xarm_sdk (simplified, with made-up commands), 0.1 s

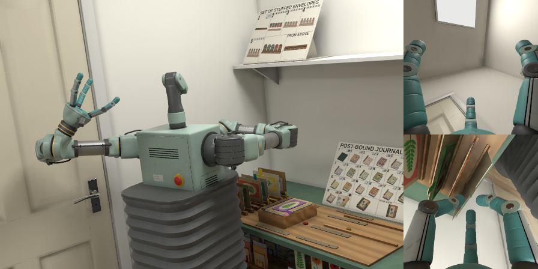R 376 89 180, 7 16 -99, -97 25 -3, 22, tips 0 -19 147, 16 9 146, -16 10 147. L -263 81 680, 53 -39 75, 43 -64 -64, 142, tips 0 82 147, 71 -41 147, -71 -41 147. Base. Camera -1236 -1199 756, 74 64 -17, 64 -76 -11
right.set_servo_cartesian([375.5, 88.5, 180.0, -178.4, 9.7, -104.3])
right.set_gripper_position(131)
right.move_thumb(0.0, -19.4, 146.6)
right.move_index(16.0, 9.4, 146.2)
right.move_middle(-16.3, 9.6, 146.6)
left.set_servo_cartesian([-262.7, 81.2, 679.6, -40.4, -10.1, -137.9])
left.set_gripper_position(850)
left.move_thumb(0.0, 82.0, 146.6)
left.move_index(71.1, -41.1, 146.5)
left.move_middle(-71.1, -41.1, 146.5)
base.move(0.0, 0.0, 0.0)

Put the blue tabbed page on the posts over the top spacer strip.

right.set_servo_cartesian([374.8, 89.8, 167.5, -178.4, 9.8, -104.0])
right.move_index(16.4, 9.7, 146.3)
right.move_middle(-16.5, 9.9, 146.9)
left.set_servo_cartesian([-262.4, 80.3, 679.8, -40.4, -10.0, -137.9])
